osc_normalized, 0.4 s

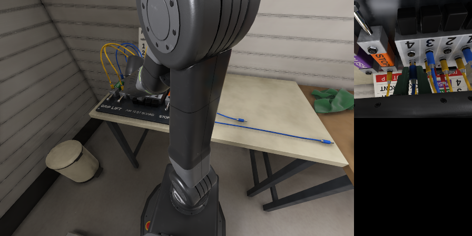R 450 254 105, 65 0 -76, 0 100 0, 13. Base. Head 13 48. Camera -93 19 506, 65 15 -74, 23 -97 0

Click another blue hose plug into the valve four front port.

[-0.004, -0.001, -0.004, 0.000, 0.000, 0.000, 0.99, 0.000, 0.000, 0.000, 0.000, 0.000]
